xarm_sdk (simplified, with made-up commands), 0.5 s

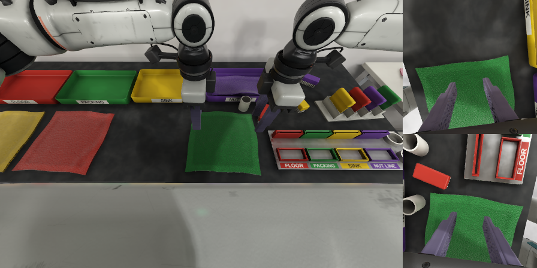R 393 -178 108, 0 0 -100, -100 5 0, 50. L 401 13 110, 0 0 -100, 100 -4 0, 51. Base. Head 0 60. Camera 137 0 466, 50 0 -87, 0 -100 0
right.set_servo_cartesian([393.2, -177.8, 108.0, 180.0, 0.0, -92.7])
right.set_gripper_position(335)
left.set_servo_cartesian([400.9, 13.1, 109.7, 179.8, 0.1, 87.5])
left.set_gripper_position(336)
base.move(0.0, 0.0, 0.0)
head.move(0.0, 59.9)

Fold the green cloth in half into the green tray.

right.set_servo_cartesian([377.5, -173.2, 48.6, 180.1, 0.1, -92.6])
left.set_servo_cartesian([385.7, 17.9, 50.0, 179.8, 0.2, 87.4])
base.move(-0.1, 0.0, 0.0)
